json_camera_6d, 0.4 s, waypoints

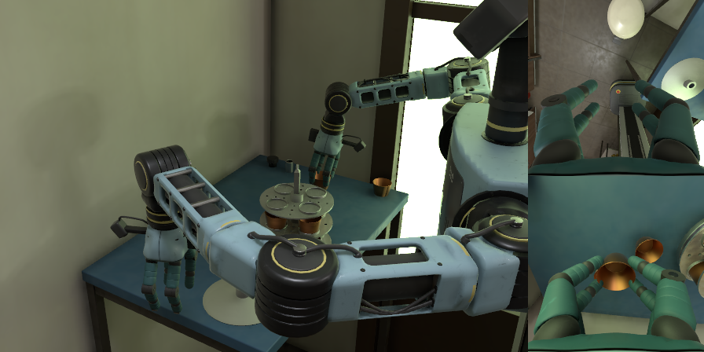R 151 1 1620, -14 86 49, -34 42 -84, 31, tips 19 -23 131, 19 23 130, -19 27 131, -19 -27 131. L -150 189 1014, 0 90 44, 19 -44 88, 49, tips 19 33 131, 19 -32 131, -19 -32 131, -19 32 131. Base. Camera 825, 0 -89 -45
{"right": {"position": [0.151, 0.001, 1.620], "rotation": [0.930, 0.282, -0.236, -0.341, 0.421, -0.841], "gripper": 0.031, "thumb": [0.019, -0.023, 0.131], "index": [0.019, 0.023, 0.130], "middle": [-0.019, 0.027, 0.131], "ring": [-0.019, -0.027, 0.131]}, "left": {"position": [-0.150, 0.189, 1.014], "rotation": [-0.982, -0.084, 0.171, 0.191, -0.437, 0.879], "gripper": 0.049, "thumb": [0.019, 0.033, 0.131], "index": [0.019, -0.032, 0.131], "middle": [-0.019, -0.032, 0.131], "ring": [-0.019, 0.032, 0.131]}, "base": [0.000, 0.000, 0.000]}

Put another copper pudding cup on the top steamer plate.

{"right": {"position": [0.109, -0.044, 1.527], "rotation": [0.693, 0.446, -0.567, -0.714, 0.313, -0.626], "gripper": 0.015, "thumb": [0.019, -0.018, 0.130], "index": [0.019, 0.015, 0.128], "middle": [-0.019, 0.015, 0.128], "ring": [-0.019, -0.014, 0.128]}, "left": {"position": [-0.150, 0.189, 1.014], "rotation": [-0.982, -0.084, 0.171, 0.191, -0.438, 0.878], "gripper": 0.049, "thumb": [0.019, 0.032, 0.131], "index": [0.019, -0.033, 0.131], "middle": [-0.019, -0.033, 0.131], "ring": [-0.019, 0.033, 0.131]}, "base": [0.000, 0.000, 0.000]}
